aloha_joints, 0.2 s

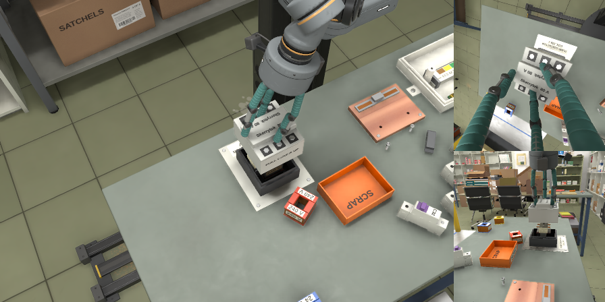R joints 33 15 6 102 -34 68 -120, 389 -407 1227, 0 -33 -94, -87 47 -16, 64. Torso joints 887. Camera 876 -695 2072, -48 20 -86, 47 88 -5
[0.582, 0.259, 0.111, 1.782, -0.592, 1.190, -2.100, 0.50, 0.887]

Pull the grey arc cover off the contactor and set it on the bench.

[0.543, 0.254, 0.060, 1.803, -0.617, 1.239, -2.076, 0.42, 0.887]
